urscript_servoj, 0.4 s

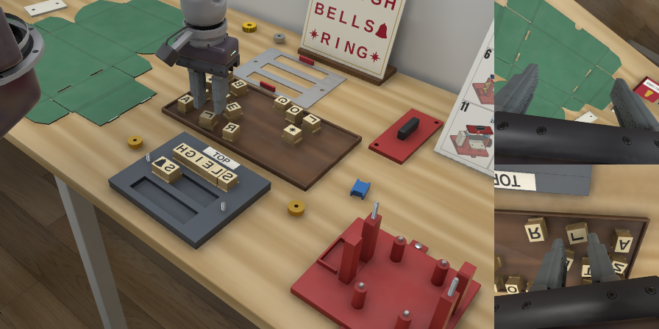R joints 10 63 12 93 -1 13 0, 447 -260 853, -1 0 -100, 16 99 0, 30. L joints 1 25 24 95 0 36 -1, 459 198 1052, 0 0 -100, 0 100 0, 94. Torso joints 830. Base. Camera -277 -563 1396, 71 23 -66, 30 -95 -1
servoj([0.1806, 1.0926, 0.2134, 1.6249, -0.0169, 0.2188, -0.0002]) # right
rq_move(174) # right
servoj([0.0246, 0.4337, 0.4251, 1.6547, -0.0012, 0.6278, -0.0237]) # left
rq_move(0) # left
set_torso([0.830])
set_base([0.000, 0.000, 0.0000])

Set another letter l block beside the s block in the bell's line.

servoj([0.1788, 1.1527, 0.2213, 1.5777, 0.0092, 0.1932, -0.0408]) # right
set_base([0.000, 0.000, 0.0002])
